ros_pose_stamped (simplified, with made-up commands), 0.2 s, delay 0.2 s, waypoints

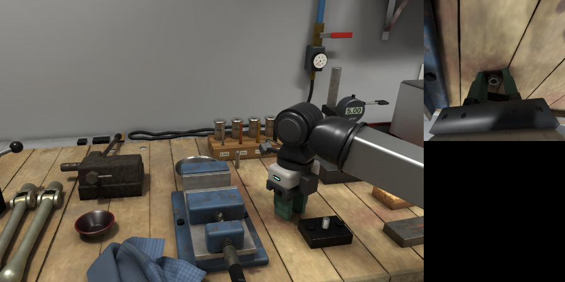R 788 -99 16, 0 0 -100, -33 -95 0, 32. Camera 595 455 412, 53 -75 -40, -82 -57 0
pose: {position: {x: 0.7876, y: -0.0986, z: 0.0157}, orientation: {x: -0.986, y: 0.166, z: 0.002, w: 0.001}}
gripper: {position: 0.0318}

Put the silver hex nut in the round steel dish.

pose: {position: {x: 0.7878, y: -0.0985, z: 0.0158}, orientation: {x: -0.987, y: 0.159, z: -0.001, w: 0.001}}
gripper: {position: 0.0000}
